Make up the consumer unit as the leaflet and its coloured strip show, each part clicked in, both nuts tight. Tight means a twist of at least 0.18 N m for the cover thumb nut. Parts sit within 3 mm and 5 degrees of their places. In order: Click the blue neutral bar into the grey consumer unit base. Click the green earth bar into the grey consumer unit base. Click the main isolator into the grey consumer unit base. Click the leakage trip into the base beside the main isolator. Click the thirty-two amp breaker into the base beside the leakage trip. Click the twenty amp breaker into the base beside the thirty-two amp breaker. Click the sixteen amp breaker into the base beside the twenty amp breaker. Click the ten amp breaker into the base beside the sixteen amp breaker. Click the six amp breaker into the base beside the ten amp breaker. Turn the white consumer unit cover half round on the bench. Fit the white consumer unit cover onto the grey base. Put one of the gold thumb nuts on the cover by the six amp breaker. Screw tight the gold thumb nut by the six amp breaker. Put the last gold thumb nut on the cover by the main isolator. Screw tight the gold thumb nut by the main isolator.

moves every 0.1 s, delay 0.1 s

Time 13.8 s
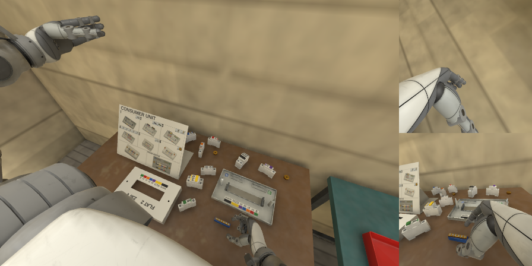C546 R534677290440574529545502589029t513519634i516582635m506547580r489544571e608635185 L434529372590492542542492409104t509510633i525388635m506387635r489387631e371601284 E533546

hold
R502496502500499500500
R503493505
R503495508500499500500
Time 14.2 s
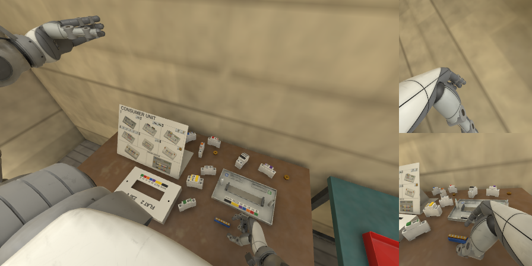C546 R534676292440575528544502590029t513519634i516582635m506547580r489544571e609634186 L434529372590492542542492409104t509510633i525388635m506387635r489387631e371601284 E533546

R502498510501498500500
R500503510
R498508509500499500500
R496511506500499500500
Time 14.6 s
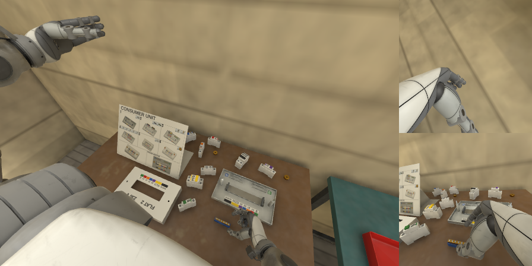C546 R534676295439574527542501591029t513519634i516582635m506547580r489544571e610635190 L434529372590492542542492409104t509510633i525388635m506387635r489387631e371601284 E533546

R496510502
R498507500
R500502499
hold
